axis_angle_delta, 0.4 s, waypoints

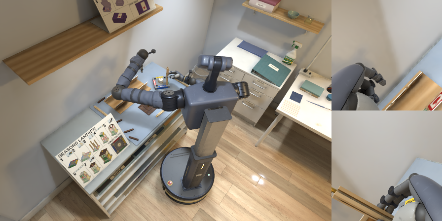R 616 92 144, -1 100 1, 100 1 -7, 11, tips 15 30 125, 25 55 126, 6 57 125, -10 43 56, -22 41 51. L 560 349 319, 0 0 -100, -91 -42 0, 54, tips 15 1 124, 15 -94 125, 6 -43 75, -10 -40 66, -21 -39 60. Base. Camera -693 450 1415, 59 -16 -79, -21 -98 4

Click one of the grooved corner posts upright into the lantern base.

right position: 0.0 0.0 -1.2; gripper: 0.0; thumb: 0.2 1.4 -0.4; index: -0.2 -0.7 -0.2; middle: 0.0 -0.5 -0.2; ring: 0.0 0.0 0.0; little: 0.0 0.0 0.0
left position: 0.0 0.0 0.0; gripper: 5.4; thumb: 0.0 0.0 0.0; index: 0.0 0.0 0.0; middle: 0.0 0.0 -0.1; ring: 0.0 0.0 0.0; little: 0.0 0.0 0.0
base: 0.0 0.0 0.0
